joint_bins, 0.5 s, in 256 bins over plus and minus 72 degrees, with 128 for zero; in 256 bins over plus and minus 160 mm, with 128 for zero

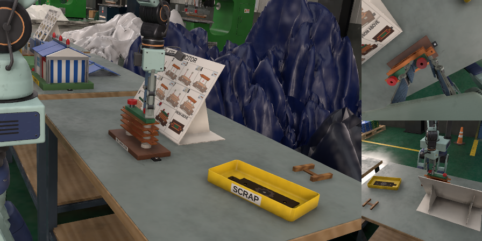R joints -8 29 12 114 -10 37 -135, 451 141 137, 1 0 -100, -32 -95 -1, 43. Torso joints 402. Base. Camera -69 -895 457, 50 82 -29, 86 -50 9

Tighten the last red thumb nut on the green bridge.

128 128 128 128 128 128 128 2 128 128 128 128
